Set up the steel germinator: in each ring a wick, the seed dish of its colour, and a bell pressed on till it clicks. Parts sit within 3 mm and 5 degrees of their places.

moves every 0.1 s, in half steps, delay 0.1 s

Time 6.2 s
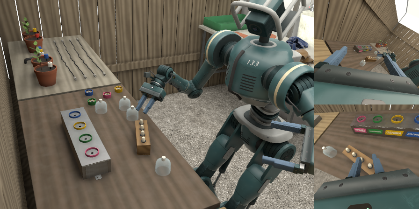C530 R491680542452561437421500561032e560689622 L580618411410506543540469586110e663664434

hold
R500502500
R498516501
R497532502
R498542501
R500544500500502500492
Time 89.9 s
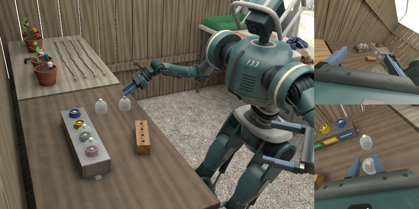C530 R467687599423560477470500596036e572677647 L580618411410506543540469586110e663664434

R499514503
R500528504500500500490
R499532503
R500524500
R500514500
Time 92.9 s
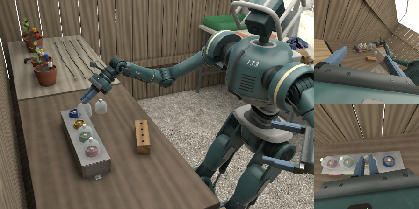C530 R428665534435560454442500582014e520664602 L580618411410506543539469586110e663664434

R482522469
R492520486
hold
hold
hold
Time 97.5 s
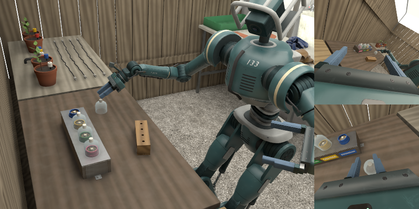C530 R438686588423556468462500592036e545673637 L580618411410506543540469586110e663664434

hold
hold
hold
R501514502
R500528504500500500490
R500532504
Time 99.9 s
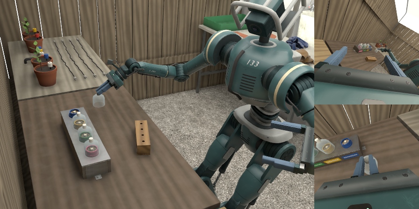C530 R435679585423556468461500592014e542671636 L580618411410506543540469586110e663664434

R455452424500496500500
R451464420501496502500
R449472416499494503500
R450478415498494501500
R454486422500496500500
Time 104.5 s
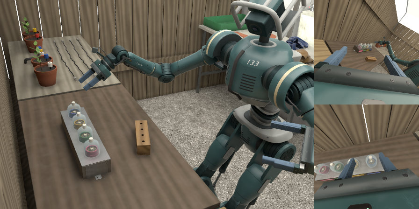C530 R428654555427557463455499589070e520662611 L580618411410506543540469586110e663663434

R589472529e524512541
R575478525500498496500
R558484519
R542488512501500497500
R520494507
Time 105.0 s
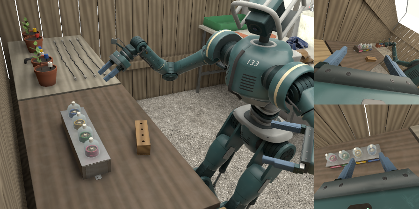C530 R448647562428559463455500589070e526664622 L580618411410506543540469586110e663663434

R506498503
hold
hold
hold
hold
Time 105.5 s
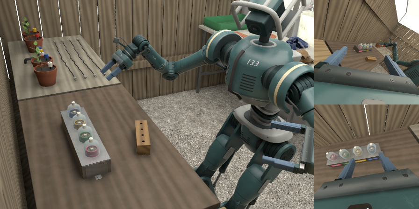C530 R449647563428560464455500589070e527664624 L580618411410506543540469586110e663663434

hold
hold
hold
hold
hold
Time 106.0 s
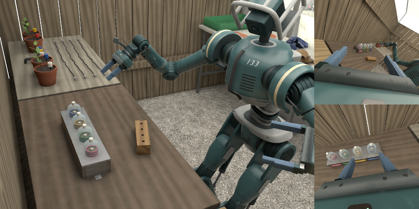C530 R449647563428560464455500589070e527664624 L580618411410506543540469586110e663663434

done
